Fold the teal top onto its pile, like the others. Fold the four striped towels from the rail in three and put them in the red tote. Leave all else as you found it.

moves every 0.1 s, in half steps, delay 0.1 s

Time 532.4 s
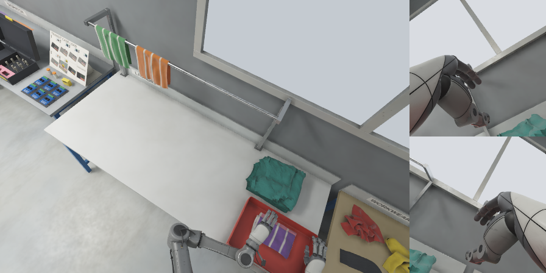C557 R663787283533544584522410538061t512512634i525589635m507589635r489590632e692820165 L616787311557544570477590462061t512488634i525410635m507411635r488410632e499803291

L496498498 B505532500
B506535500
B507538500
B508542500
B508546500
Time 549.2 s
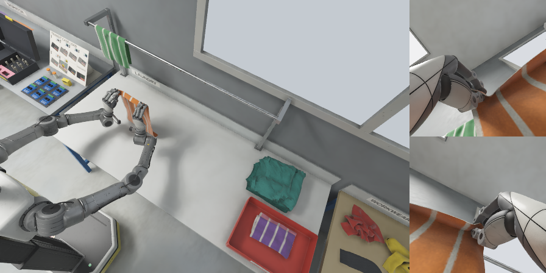C557 R436771473530453583477412459000t519551631i525562636m507559634r489555632e431801358 L394773498555453570523588541000t519450632i527440636m506443634r488447631e297795442

Rt504531481 Lt504467480
R495486487497500502500t504531481 L493486488497500502500t504467480
R490474474493500504500t504531481 L489472472493500504500t504467480
R485460460490502506500t504531481 L483458457491500505500t504467480
R482454452490502506500t504531481 L480448452490502506500t504467480
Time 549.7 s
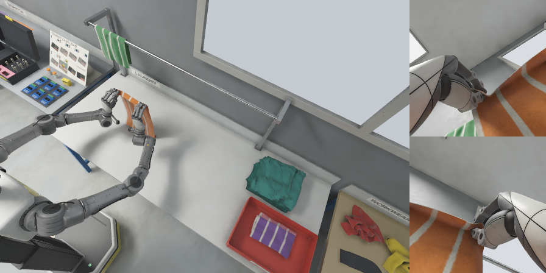C557 R435769471531456584479410461000t519551631i525562636m507559634r489555632e434802354 L394771496555456571521590539000t519450632i527440636m506443634r488447631e292794444

R480452449488500507500t504531481 L479446450488502507500t504467480
R480452449488500507500t504531481 L480448449488502507500t504467480
R480452449488500507500t504531481 L480446447488502507500t504467480
R479452450488500507500t504531481 L478448448486502508500t504467480
R476456449485500506500t504531481 L476452449485502506500t504467480
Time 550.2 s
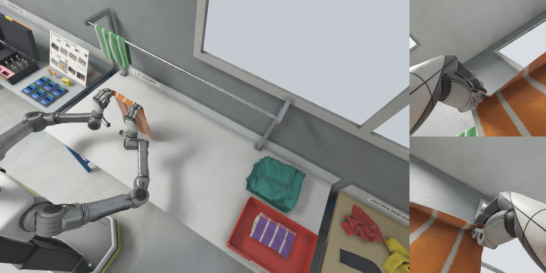C557 R431757458535469589485405473000t519551631i525562636m507559634r489555632e443804338 L389758483558469575515595527000t519450632i527440636m506443634r488447631e276793448

R474460450486500508500t504531481 L474458450487502505500t504467480e474498503
R475464452488500507500t504531481 L473464451488500507500t504467480e476498502
R474466453488500507500t504531481 L472468454486500508500t504467480e479502500
R470468450486502508500t504531481 L473468451486500508500t504467480e483506498
R469468449484502509500t504531481 L471468448484500509500t504467480e487506498
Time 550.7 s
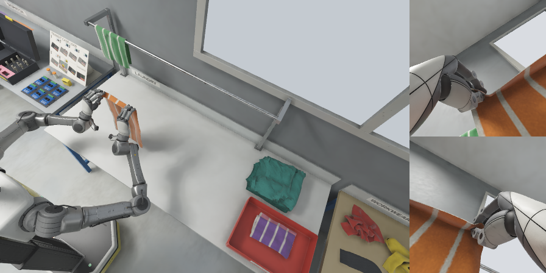C557 R425748446536484592492401486000t519551631i525562636m507559634r489555632e444807329 L382748470561485578508599514000t519449632i527441636m506443634r488447631e268793448

R468470447484500509500t504531481 L468470447483500507500t504467480e491502500
R471472448484500509500t504531481 L469474449483500507500t504467480e497498502
R474476453485500511500t504530481 L474476453486500508500t504467480
R475478459487502510500t504530481e511480503 L476478458486498508500t504468480m499512494
R479484466488502507500t504530482 L481484467488498507500t504468480
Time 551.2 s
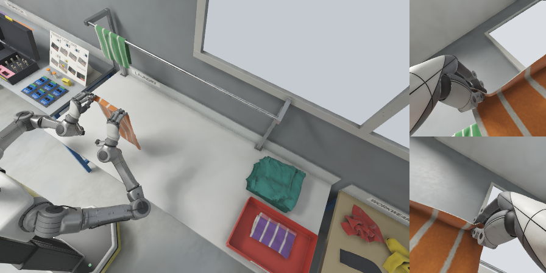C557 R417741433537502593501400501000t519552631i525562636m507559634r489555632e446808325 L375742457562501578499600499000t519449632i527441636m506443634r488447631e266793448

R485488474490500506500t504530482 L485488474490500506500t504468480
R490494483493500504500t504530482 L489492481493500504500t504468480i493525488
R491496489495500503500t504530482 L490494487495500503500t504468480
R493498492495502503500t504530482 L493498492495498503500t504468480
R494496494t504530482 L495498496t504467480
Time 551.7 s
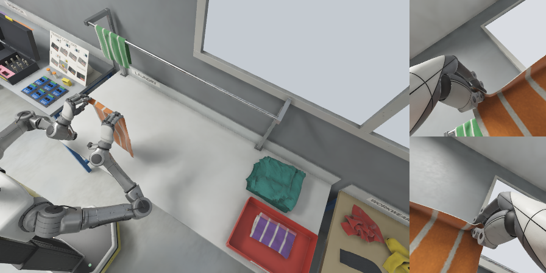C557 R414740427536511592506401510000t519552631i525562636m507559634r489555632e448804326 L372740451562511578494599490000t519449632i526441636m506443634r488447631e268793448

R495496496498500501500t504530482 L498496497498500501500t504467480i494525487
Rt504530482 Lt504467480
Rt504530482 Lt504467480
R499498498t504530482 Lt504467480
Rt504530482 Lt504467480
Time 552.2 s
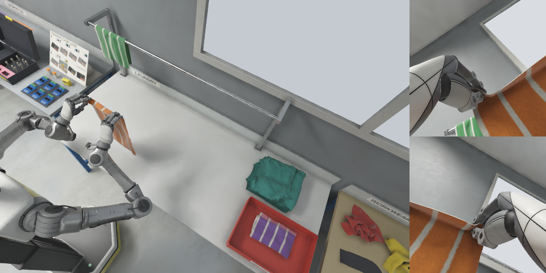C557 R413740427537514592507401512000t519552631i525562636m507559634r489555632e448803326 L371739451561514578493599488000t519449632i526441636m506443635r488447631e269793448

R500498500t504530482 L498500501t504467480
R505498509497500499500t504530482 L502502508497500499500t504467480
R511500519t504530482 L509502520496500500500t504467480
R518502536497500502500t504530482 L518502536t504467480e499490503
R525504548497500502500t504530482 L526504547498500501500t504467480e500486504
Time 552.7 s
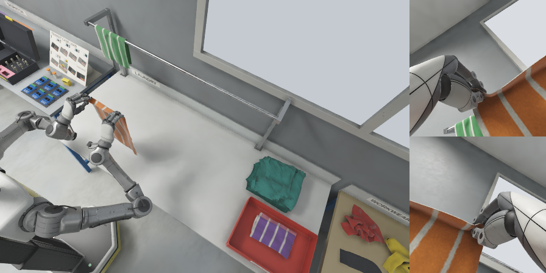C557 R415740429537515592507401513000t519552631i525562636m507559634r489555632e448803327 L372740453561515578493599487000t519449632i526441636m506443635r488447631e269793448

R532506560t504530482 L532506560497500502500t504467480e505486504
R538506568498500501500t504530482r500499500e496492525 L536506569t504467480e506490503
R543506577t504530482e493490532 L541506578498500501500t504467480e514490504
R544506578497500502500t504530482e490490535 L545508580498500501500t504467480e518488504
R544506578t504530482e488492539 L544508578t504467480e523488503
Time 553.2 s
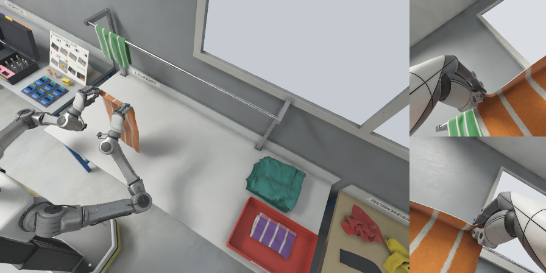C557 R425742446537517591508402515000t519552631i525562636m507559634r489554632e447801333 L382742470560517578492598484000t519449632i526441636m506443635r488447631e270789450

R542506575498500501500t504530482e486492540 L540508576497502502500t504467480e526488501
R539508570498500501500t504530482e483492539 L537506571t504467480e528488500
R535508563497500502500t504530482e483492539 L535506563497500502500t504467480e530488499
R532508558497500502500t504530482e484492537 L531508556t504467480e531490498
R530508554497500502500t504530482e482492538 L530508554497500502500t504467480e531490498
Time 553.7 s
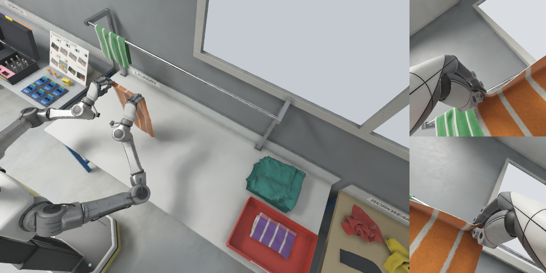C557 R436745466537520591510402518000t519552631i525562636m507559634r489554632e444798342 L394745491560520577490598482000t519449632i526441636m506443635r488447631e277786450

R530508554497500502500t504530482e482490538 L529510555497500502500t504467480e531490498
R529510555497500502500t504530482e479490540 L530510554497502502500t504467480e535490497
R530512554497500502500t504530482e477490541 L530512554497502502500t504467480e538488495
R529512552497500502500t504530482e475488542 L529512552495500503500t504467480e541486495
R528512551495500503500t504530482e475486542 L528514551495500503500t504467480e543486494
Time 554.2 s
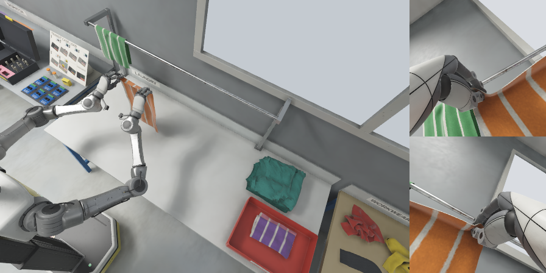C557 R445748482536524590512403521000t519552631i525562636m507559634r489554632e439795352 L403748506560524576488597479000t519449632i526441636m506443635r488447631e285783450

R526512550t504530482e473484542 L527514549t504467480e544486493
R524512546497500502500t504530482 L525512545497500502500t504467480e545484491
R524510542497500502500t504530482 L524512542495500503500t504468480e545482491
R519508538497498502500t504530481i495473487 L520508535t504468480r500501500
R516508532497500502500t504530481 L517508530497500502500t504468480
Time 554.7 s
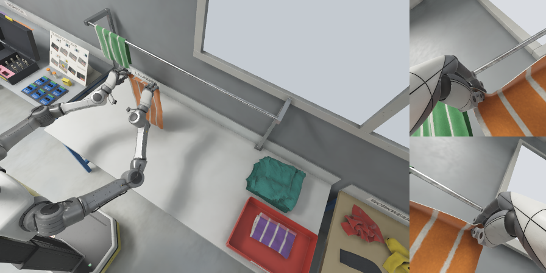C557 R453753495536528589514404525000t519552631i525562636m507559634r489554632e433791362 L411753520559528575486596475000t519449632i526441636m506443635r488447631e295779448

R511506524497500502500t504530482 L514506524t504467480
R509502516t504530482i494474488m498489495 L510504517498500501500t504467480
R504500507t504530482 L504500507t504468480
Rt504530482 Lt504468480
Rt504531481 Lt504468480
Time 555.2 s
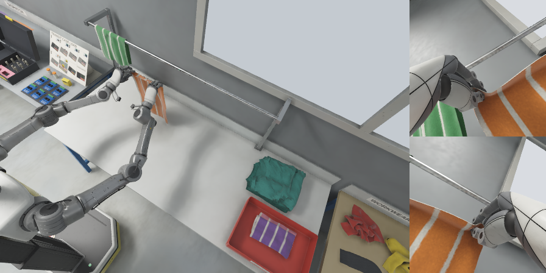C557 R457755502535530589515405526000t519552631i526561636m506559634r489554632e430786367 L415755526559530575485595473000t519449632i526441636m506443635r489448631e302776446

Rt504531481i494474487m500489494 Lt504468480
Rt504531481 L496498497t504468480
Rt504531481 Lt504468480
R493496492t504531481m500489495 Lt504468480
Rt504531481 Lt504467480
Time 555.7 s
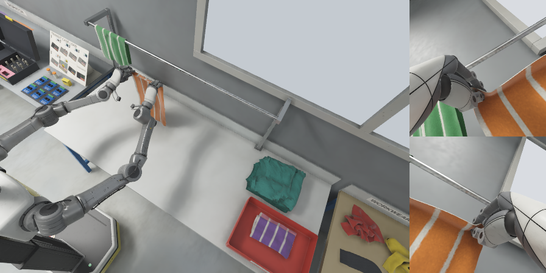C557 R457755502535530589515405527000t519552631i526561636m505558634r489554632e430786367 L414755526559530575485595473000t519449632i526441636m506443635r489448631e302776446

R493494492t504531481 Lt504467480
Rt504531481 Lt504468480
Rt504531481 Lt504468480
Rt504531481 Lt504468480
Rt504531481 Lt504468480
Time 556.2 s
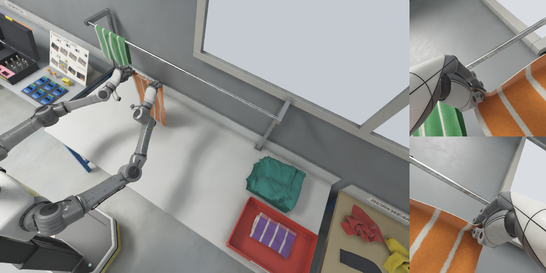C557 R457755502535530589515405527000t519552631i526561636m505558634r489554632e430787367 L414755526559530575485595473000t519449632i526441636m506443635r489448631e302776446

Rt504531481 Lt504467480
Rt504531481 Lt504467480
Rt504531481 Lt504468480
Rt504531481 Lt504468480
Rt504531481 Lt504468480
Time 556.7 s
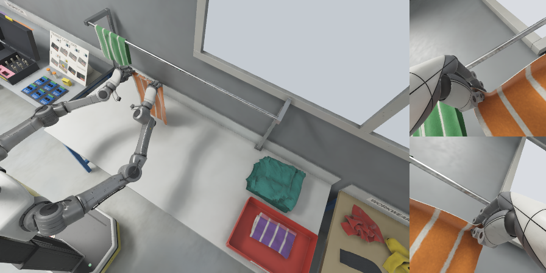C557 R457755502535530589515405527000t519552631i526561636m505558634r489554632e430787367 L414755526559530575485595473000t519449632i526441636m506443635r489448631e302776446

Rt504531481 Lt504467480
Rt504531481 Lt504467480
Rt504531481 Lt504468480
Rt504531481 Lt504468480
Rt504531481 Lt504468480
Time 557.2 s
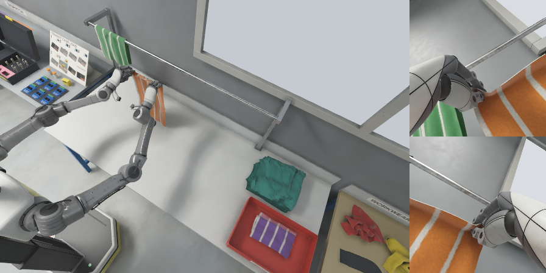C557 R457755502535530589515405527000t519552631i526561636m505558634r489554632e430787367 L414755526559530575485595473000t519449632i526441636m506443635r489448631e302776446

Rt504531481 Lt504467480
Rt504531481 Lt504467480
Rt504531481 Lt504468480
Rt504531481 Lt504468480
Rt504531481 Lt504468480
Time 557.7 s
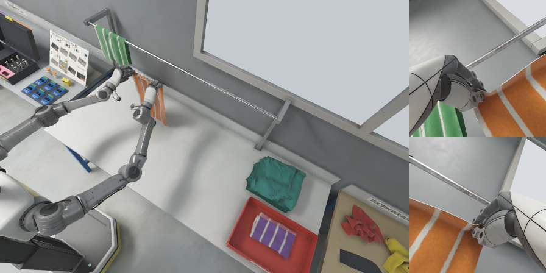C557 R457755502535530589515405527000t519552631i526561636m505558634r489554632e430787367 L414755526559530575485595473000t519449632i526441636m506443635r489448631e302776446

Rt504531481 Lt504468480
Rt504531481 Lt504467480
Rt504531481 Lt504467480
Rt504531481 Lt504468480
Rt504531481 Lt504468480
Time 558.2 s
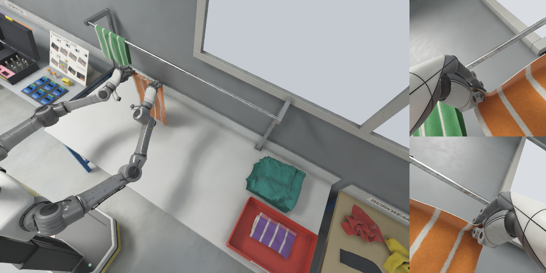C557 R457755502535530589515405527000t519552631i526561636m505558634r489554632e430787367 L414755526559530575485595473000t519449632i526441636m506443635r489448631e302776446

Rt504531481 Lt504468480
Rt504531481 Lt504468480
Rt504531481 Lt504467480
Rt504531481 Lt504467480
Rt504531481 Lt504468480
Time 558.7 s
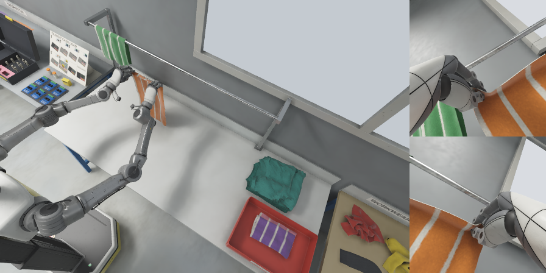C557 R457755502535530589515405527000t519552631i526561636m505558634r489554632e430787367 L414755526559530575485595473000t519449632i526441636m506443635r489448631e302776446

Rt504531481 Lt504468480
Rt504531481 Lt504468480
Rt504531481 Lt504467480
R493498492t504531481 L496498493t504467480
R488504484497500502500t504531481 L492504486497500502500t504468480
R484510475495502503500t504531481 L486512478493502504500t504468480
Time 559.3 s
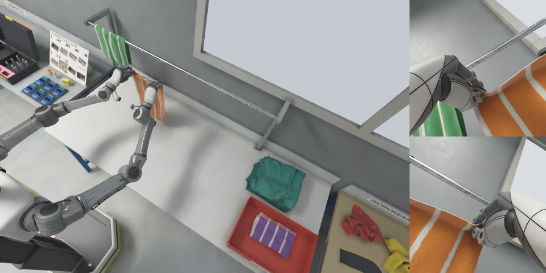C557 R457755501535531588515405527000t519552631i526561636m505558634r489554632e430787367 L414755526559531575485595473000t519449632i526441636m506443635r489448631e302776446

R478514469493504504500t504531481 L482516471493504504500t504468480
R475518464493504504500t504531481 L477520467493502504500t504468480
R472524458491502505500t504531481r500499500 L477522463491502505500t504468480e469518506
R475526455491502505500t504531481 L475526459490502506500t504468480e464516506
R468530447490502506500t504531481 L469530449490502506500t504468480e457520506
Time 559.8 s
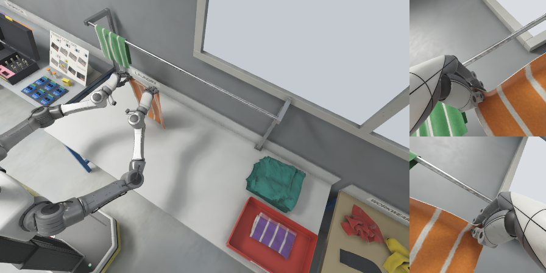C557 R451761493535538585520408533000t519552631i526561636m505558634r489554632e433794360 L409761518559539571480592466000t519449632i526441636m506443635r489448631e293782448

R460534437488502507500t504531481 L463534438490500506500t504468480e450522505
R456538430486500508500t504531481 L456536430488500507500t504468480
R454540427486500508500t504531481 L456540426487500510500t504468480
R456542430488500507500t504531481e517520453 L458544430487500510500t504468480
R460546437488500507500t504531481e513518458 L462546436488500507500t504468480
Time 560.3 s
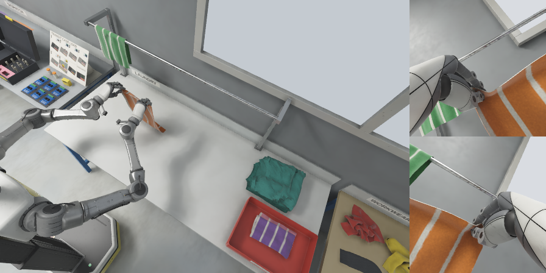C557 R440772475533550580526413543000t519553631i526561636m505558634r489553632e440800346 L399772501557550565474586457000t519449632i526441636m505443635r489448631e279788449

R465548442488500507500t504530481e509520463 L465548442488500507500t504468480
R466548443488500507500t504531481e505522465 L466550443489500509500t504468480
R466550443488500507500t504531481e504522466 L466552443489498509500t504468480
R467552445486500508500t504531481 L467552445488498507500t504468480
R468554447486500508500t504530481 L467554445486500508500t504468480e475522491
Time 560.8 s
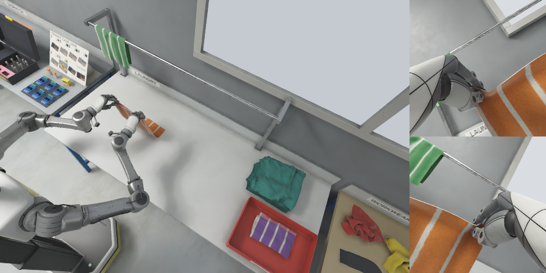C557 R431786460529560575531420552000t519553631i525562636m505558635r489553632e443806335 L390786486553560560468580448000t519449631i526441636m505443635r489448631e269794448

R468554447488502507500t504530481i495473487 L468554447486500508500t504468480e475518491
R466556448488502507500t504530481 L468556447487500510500t504468480e475524489
R465558446486500508500t504530481 L468558447487500510500t504468480e479528487
R467560445486500508500t504530481 L467562445486500508500t504468480e478528485
R466564443484500509500t504530481 L466564443486500508500t504468480e479530482
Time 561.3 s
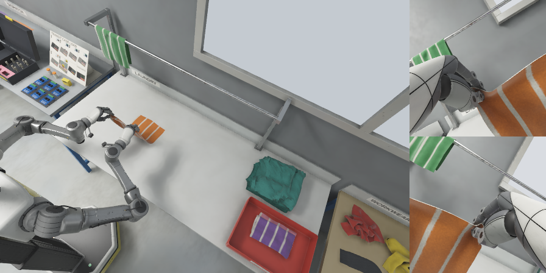C557 R422802446525570567537429560000t519553631i525562636m505558635r489553632e442813325 L381802471548570552463570440000t519449631i526441636m505443635r489448631e262801445

R464566444484500509500t504530481 L465566442484500509500t504468480e480530481
R463568443484500509500t504530481 L465570442484500512500t504468480e479532480
R466568443483500510500t504530481 L466568443484500512500t504468480e481532479
R467570445483500510500t504530481 L467570445484500512500t504468480e481530479
R469568449484500509500t504530481 L469568449484498509500t504468480e483528478
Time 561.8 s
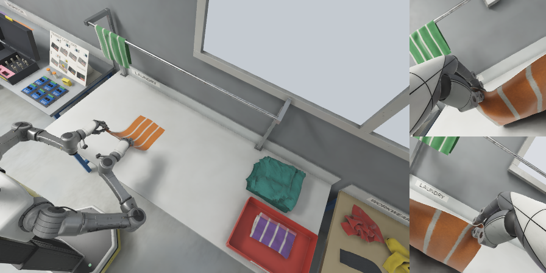C557 R413821430518581556543442569000t519553631i525562636m505558635r489553632e439821314 L371821456542581541457558431000t519449631i526441636m505443635r489448631e255810439

R471564452484500509500t504530481 L471564452484498509500t504468480
R474564457484500509500t504530481 L474564457484500509500t504468480
R475564459484500509500t504530481e488516475 L475564459485500511500t504468480
R476564461483500510500t504530481e492514477 L477564460485500511500t504468480
R477566463483500510500t503530481e489514476 L478564462484500509500t504468480
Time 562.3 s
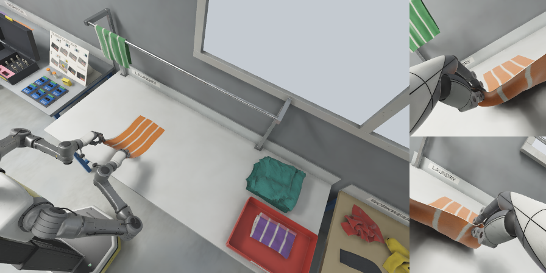C557 R405839418511589545547456576000t519553631i525562636m505558635r489553632e435827305 L364839444535589530453544423000t519449631i526441636m505443635r489448631e250818433

R479560466484500509500t503530481e488512479 L479560466484500509500t504468480
R481552470486500508500t503530481e491510480 L481554470487500510500t504468480
R484540475490500506500t503530481e491510484 L484540475491500508500t504468480
R488528479493500504500t503530481e495506487 L486526480493500504500t504468480
R493512488t503530481 L493512488t504468480
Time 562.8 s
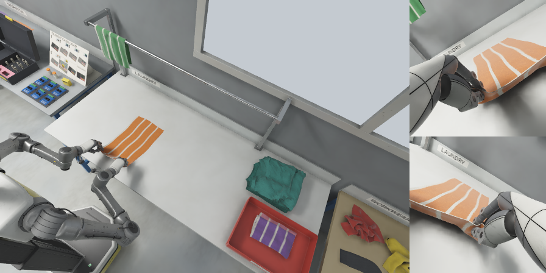C557 R400853410505594534550468581000t519553631i525562637m505558635r489553632e432830299 L359853436528594520451532419000t519449631i526441636m505443635r489448631e247823428

Rt503530481 L497504495t504468480
Rt503530481 Lt504468480
Rt503530481 Lt504468480
Rt503530481 Lt504468480
Rt503530481 Lt504468480
R500498500t503530481 Lt504468480
R501500502t503530481 Lt504468480
R501500502t503530481 L500500500t504468480
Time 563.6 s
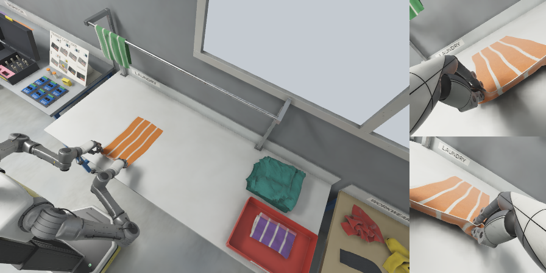C557 R400854409504594533550469581000t519554631i525562637m505558635r489553632e431830298 L358855435528594519451531419000t519449631i526441636m505443635r489448631e246823427

Rt503530481 Lt504468480
Rt503530481 L499498498t504468480
Rt503530481 Lt504468480
Rt503530481 Lt504468480
R498498497t503527484i495473488m501490495r500501500 L498500497t503470483i494524489m500511495r500499500
R496500493t501513493i497482492m501495497r500504500 L496500493500502500500t501484492i496515493m501506497r500496500
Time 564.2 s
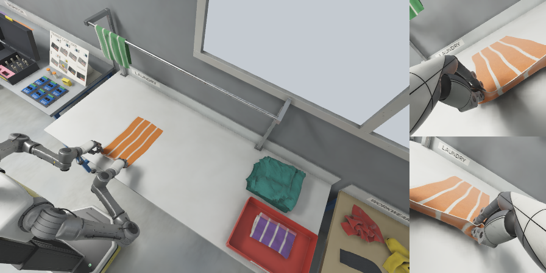C557 R400855409504594533550469581000t519554631i525562637m505558635r489553632e431830298 L358855435528594519451531419000t519449631i526441636m505443635r489448631e246823427

R495502491t498495501i499494497m501501499r500507500 L495500491t499503501i498504498m501499500r500492500
R495502491t497484504i499501499m500506501r500509500 L493500492t497514503i499496499m501494500r500491500
R495502491501500502500t497485504i498498499m500503501r500505500 L494502494t498512503i499500499m500497500r500494500
R496502493t497484503i499503499m500505500r500506500 L495502496t497514502i499497499m500495500r500494500
R494500494t499494501i500502500m500502500r500503500 L497500495t499505500i500498500m500498500r500497500
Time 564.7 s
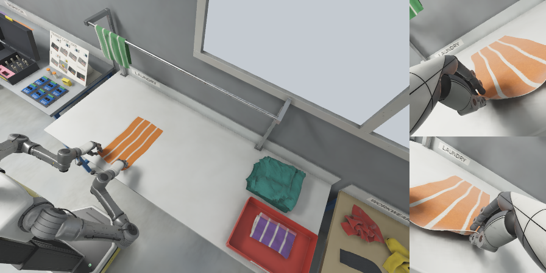C557 R399855408504594533550469581006t517539634i525562635m507562635r489562632e431831296 L357855433528594518450531419006t517460634i525439635m506438635r488439631e245824426

R494498494t499495500i500506500m500505500r500506500 L496498493t499505500i500495500m500495500r500495500
R496498493t500500499i500502500m500502500r500502500 L495500491t500501500i500497500m500498500r500497500
R495500491t500497499i500505500m500505500r500504500 L495500491t499503500i500495500m500495500r500495500e499496503
R491500489t500499500i500502500m500502500r500502500 L493498488i500497500m500498500
R487498482t499496500i500505500m500505500r500505500 L488496484498500501500t499505500i500494500m500495500r500494500
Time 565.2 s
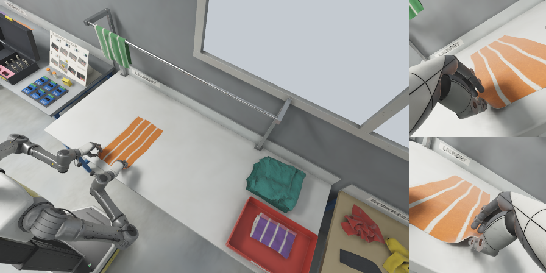C557 R398856406504594533550469581019t516533634i525568635m507568635r489568632e430831295 L356856432528594519450531419018t516467634i525433635m506432635r488432631e245824426

R486496476i500503500m500503500r500503500 L485498477t500502500i500498500m500498500r500498500
R484496472498500501500t499495500i500506500m500506500r500506500 L482498471498500501500t499504500i500495500m500495500r500496500
R484496475497500502500t500498500i500502500m500502500r500502500e502500495 L484496472497500502500t500502500i500498500m500498500r500498500
R486494480497500502500t499496500i500504500m500504500r500504500 L488494479t499505500i500495500m500495500r500495500
R493486488495500503500i500502500m500502500r500502500 L493486488497500504500t500502500i500498500m500498500r500498500
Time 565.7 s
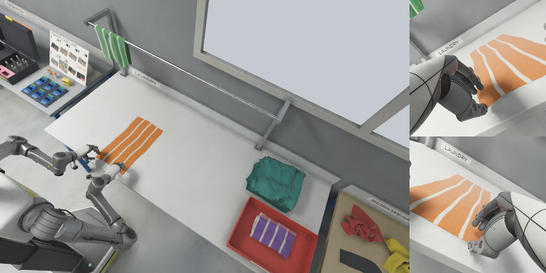C557 R394855400503595532550471581029t515528634i525573635m507574635r489574632e429832292 L353855425527595517450529418028t515471634i525427635m507427635r488427631e243826424

R498474497495500503500t499495500i500505500m500504500r500504500 L499472498495500503500t499505500i500496500m500495500r500495500e510486517
R504458507495500503500t500498500i500502500m500502500r500502500 L504456507493500504500t500502500i500498500m500498500r500498500e517476527
R509442516495500503500t499496500i500504500m500504500r500504500 L509442516493500504500t499505500i500496500m500496500r500496500e523472533
R511438519493500504500t500498500i500502500m500502500 L513440518495500503500t500502500i500498500m500498500r500499500e526470534
R512446521494500501500t499496500i500504500m500504500r500504500 L512448521496500505500t499504500i500496500m500496500r500496500
